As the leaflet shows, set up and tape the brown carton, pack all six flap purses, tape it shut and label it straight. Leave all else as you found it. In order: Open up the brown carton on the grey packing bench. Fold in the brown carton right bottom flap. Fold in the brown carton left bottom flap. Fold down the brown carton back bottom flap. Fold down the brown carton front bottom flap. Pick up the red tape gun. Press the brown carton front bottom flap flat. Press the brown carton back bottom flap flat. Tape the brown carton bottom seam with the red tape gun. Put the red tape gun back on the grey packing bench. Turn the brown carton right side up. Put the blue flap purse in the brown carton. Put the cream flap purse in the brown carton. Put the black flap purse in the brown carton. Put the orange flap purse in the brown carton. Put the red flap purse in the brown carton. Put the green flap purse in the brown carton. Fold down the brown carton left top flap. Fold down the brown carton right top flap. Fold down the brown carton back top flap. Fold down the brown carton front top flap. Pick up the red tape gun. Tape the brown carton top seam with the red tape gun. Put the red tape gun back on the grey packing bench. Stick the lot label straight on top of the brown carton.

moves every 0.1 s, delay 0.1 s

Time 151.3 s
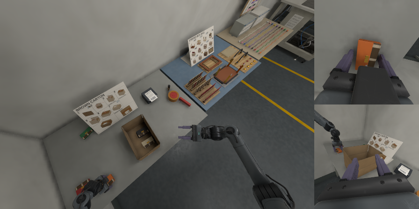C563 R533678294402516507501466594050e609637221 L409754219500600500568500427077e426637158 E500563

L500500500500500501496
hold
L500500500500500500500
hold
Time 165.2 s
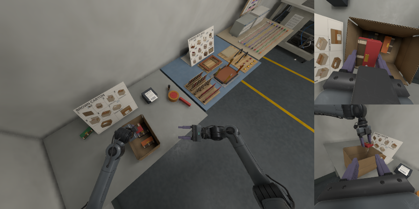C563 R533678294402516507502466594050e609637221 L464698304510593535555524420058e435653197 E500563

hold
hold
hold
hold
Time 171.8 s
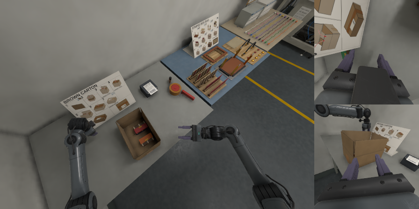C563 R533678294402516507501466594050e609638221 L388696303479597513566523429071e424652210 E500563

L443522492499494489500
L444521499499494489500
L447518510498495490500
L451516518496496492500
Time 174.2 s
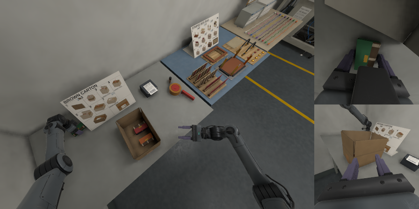C563 R533678294402516507501466594050e609638221 L346724309500600500579500439073e398632246 E500563

hold
L500500500500500500496
hold
L500500500500500500496
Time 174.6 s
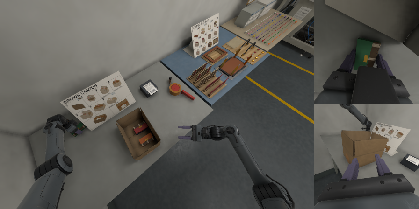C563 R533678294402516507501466594050e609638221 L346723309500600500579500439065e398632246 E500563

hold
L500500500500500500496
hold
L500500500500500500496
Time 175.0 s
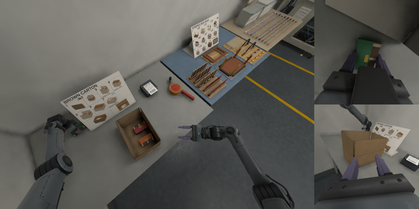C563 R533678294402516507501466594050e609638221 L346723309500600500579500439058e398632246 E500563

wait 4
L500487498502500504500
L501474495504500507500
R501500499 L502476489507500511500
L502484487510500516500
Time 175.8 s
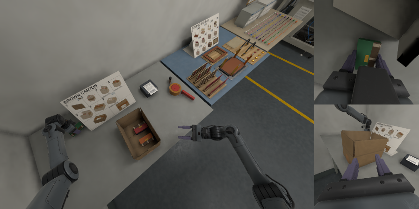C563 R533678294402516507501466594050e609638221 L346716307492600504579509439058e403638239 E500563

L505488486515502518500
L509487486519504517500
L514483489522507514500
L518480492525509510500e527508444
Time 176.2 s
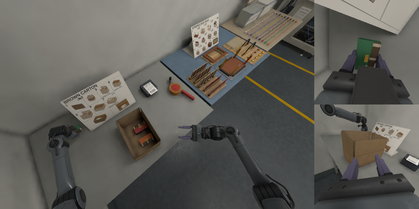C563 R533678294402516507501466594050e609637221 L349710302469591528570542442058e413649214 E500563

L522477494525512506500
L527475495524516502500
L534472497521519496500
L541470498517521492500
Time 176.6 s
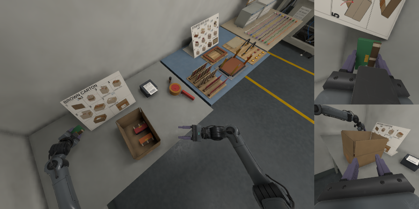C563 R533678294402516507501466594050e609637221 L360700299473572563556565449058e425651194 E500563

L547468500511523489500
L553468501505525487500
L557468501499524487500
L558469501494521488500e458489500
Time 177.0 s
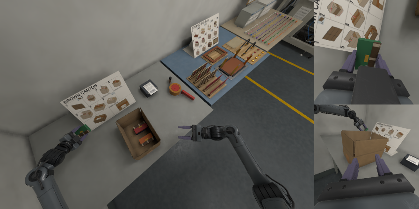C563 R533678294402516507501466594050e609637221 L381686299508565576548564440058e422650188 E500563

L559471502490518491500e442480497
L559474502487516493500e433472503
L559477501485512496500e432466514
L560479501484508499500e435462529
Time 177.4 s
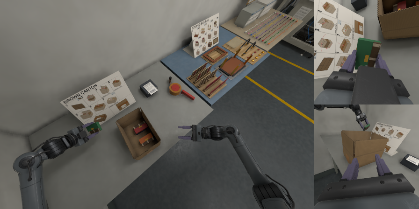C563 R533678294402516507501466594050e609638221 L406674300533573560538548421058e401642188 E500563

L559482500485504501500e442459541
L557485499487501502500e453459552
L550489497489498503500e469467557
L541492497491497504500e487480556
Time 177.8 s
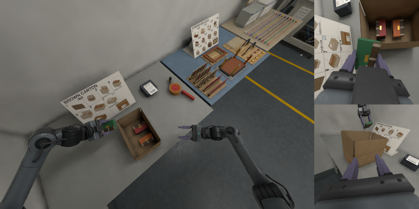C563 R533679294402516507502466594050e609638221 L432666300533584542534531411058e376625205 E500563

L537494497493496504500e501489554
L537496497494494504500e509493553
L538498496495494504500e511490554
L538499495497494503500e511481554
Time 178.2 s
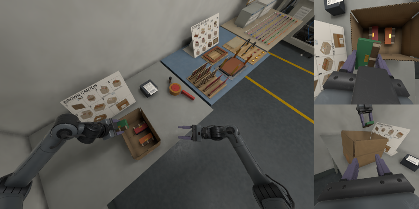C563 R533678294402516507502466594050e609638221 L448664298525590535539524411058e375619228 E500563

L536500494498493502500e513475554
L533502493497493502500e516471555
L532505492497492503500e524469557
L536507490498490502500e536468558
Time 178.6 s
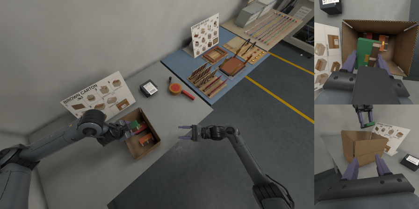C563 R533678294402516507502466594050e609637221 L464665296517592535547523415058e381610252 E500563

L533507490499491501500e538472549
L517504494500495501500e523485526
L503501497e507495507
hold
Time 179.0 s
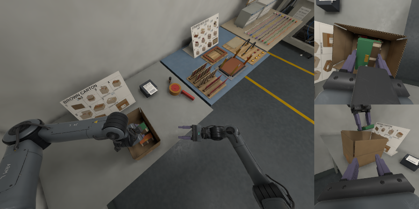C563 R533678294402516507501466594050e609638221 L474667293512593536555524420058e394599272 E500563

hold
L504520499493500502500e508497507
L508540498487500504500e518492515
L510546498486501505500e525493518
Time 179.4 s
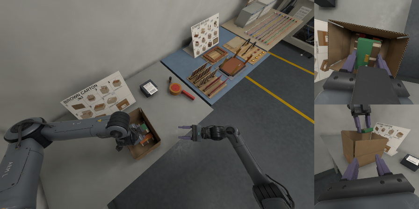C563 R533678294402516507501466594050e609637221 L475673292509595529555519419058e395598273 E500563

L509545497486501505500e526503513
L508546497486500504500e526515506
L508546496487500504500e526521502
L508545495490500503500e524521500
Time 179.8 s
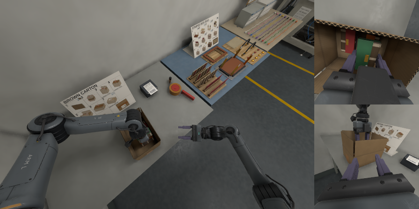C563 R533678294402516507501466594050e609638221 L479694291502600508553505416058e407600279 E500563

L507542494494500502500
L504534495
L501523498500500500513
L499511500
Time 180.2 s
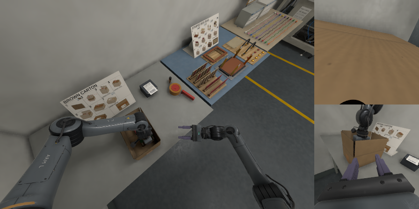C563 R533678294402516507501466594050e609637221 L482711289500600500553500415058e416608278 E500563

hold
hold
hold
hold
hold
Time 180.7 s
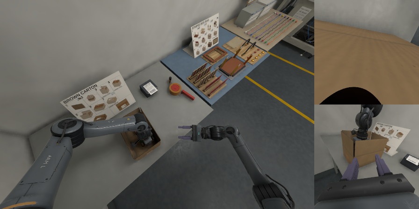C563 R533678294402516507501466594050e609638221 L482712289500600500553500415071e417610277 E500563

hold
L501499501
hold
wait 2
L497475503502500499500
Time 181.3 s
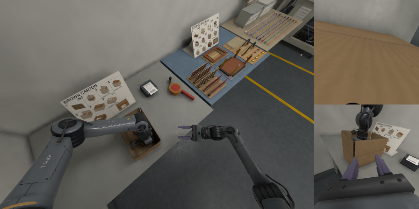C563 R533678294402516507501466594050e609638221 L482712290500600500553500415071e417610277 E500563

L494450506505500498500
L491441509511500497500e471470504
L491442507517500495500e467471499
L491442506520500493500e464473494
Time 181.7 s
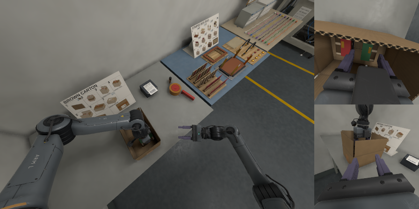C563 R533678294402516507501466594050e609638221 L480695292503600509553506416071e409602278 E500563

L490445505520500493500
L494465503513500496500
L498488501505499498500
hold
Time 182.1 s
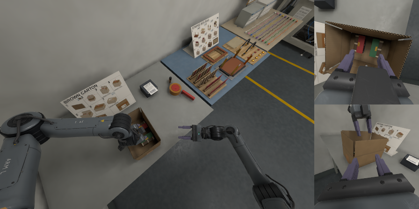C563 R533678294402516507502466594050e609638221 L476674294511593534554523419071e396592276 E500563

L500500500500500500500
L500499500
R500496500e501496500 L500496500e500496501
R500490500e501490500 L500490500e500490500
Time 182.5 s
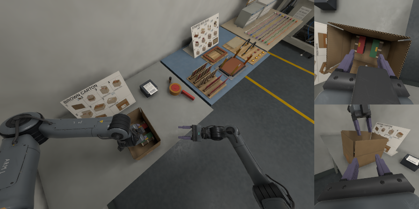C563 R533678294402516507501466594050e609638221 L476673294512593535555523420071e396592276 E500563

R500484500e500483500 L500484501e500483500
R500478500e500480499 L500479501e500479500
R500474500e501479498 L500474500e501476501
R500476500e501480499 L500476499e501478501
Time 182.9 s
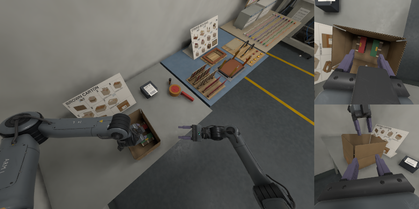C563 R533678294402516507502466594050e610637221 L476673294512593535555523420071e396592276 E500563

R500479500e500480500 L500479500e500480500
R500481500e499480501 L500481500e500481500
R500480500e500480501 L500480500e500480500
R500480500e500480500 L500480500e500480500
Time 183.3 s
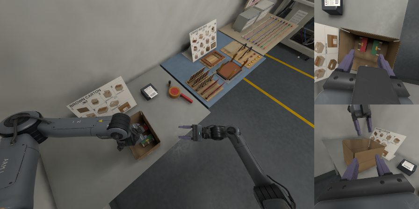C563 R533677294402516507502466594050e610637220 L476671294512593535555523420071e396591276 E500563

R500481500e500480500 L500481500e500480500
R500480500e500480500 L500480500e500480500
R500480500e500480500 L500480500e500480500
R500481500e500480500 L500481500e500480500
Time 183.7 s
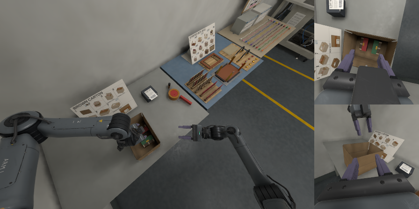C563 R533676294402516507502466594050e610637220 L476671294512593535555523420071e396591276 E500563

R500481500e500480501 L500481500e500481500
R500483500e499480502 L500483500e500482499
R500490500e498484502 L500490500e500487499
hold
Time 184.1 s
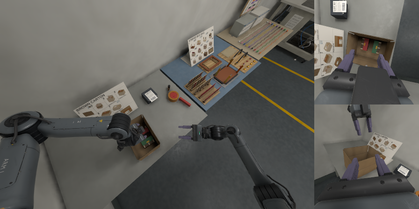C563 R533677294402516507501466594050e610637221 L476672294512593535555523420071e396592276 E500563

hold
R500499500
hold
hold
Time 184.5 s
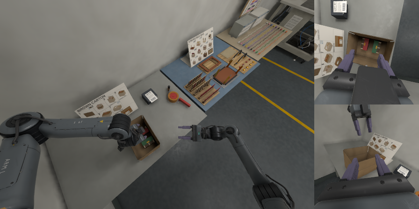C563 R533678294402516507501466594050e609637221 L476673294512593535555523420071e396592276 E500563

R498501494511498495476 L489515510500500500524
R496503488522496490500 L477531521500500499500
R495503486526495489500 L471538524499501498500
R496503488526494489500 L471538525498501496500
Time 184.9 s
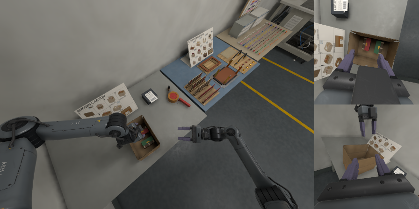C563 R532679292403522508496451587050e611637218 L472680298512593535555523420071e391595271 E500563

R497503488526493489500 L472537526496502494500e481502482
R496503487525493490500 L472536525493502493500
R496503488525492490500 L472535524491502491500
R497503489525492489500 L474533522490502490500
